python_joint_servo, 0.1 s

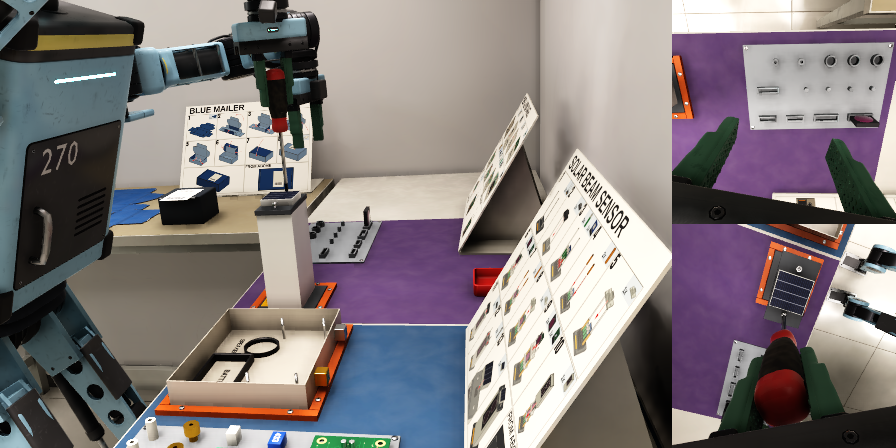R joints 152 -7 -115 79 -40 75 129, 419 95 346, -1 1 -100, -86 -51 0, 29. L joints 112 67 -83 120 95 -97 39, 408 324 243, 1 1 -100, 25 97 1, 76. Torso joints 460. Base. Camera 723 -927 428, -21 94 -28, 98 19 -9
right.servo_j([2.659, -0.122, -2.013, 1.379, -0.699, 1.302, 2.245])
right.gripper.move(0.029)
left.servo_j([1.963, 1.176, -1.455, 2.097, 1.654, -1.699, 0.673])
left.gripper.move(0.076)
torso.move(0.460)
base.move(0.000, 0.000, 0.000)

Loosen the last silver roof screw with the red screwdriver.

right.servo_j([2.655, -0.124, -2.017, 1.384, -0.701, 1.293, 2.257])
right.gripper.move(0.000)
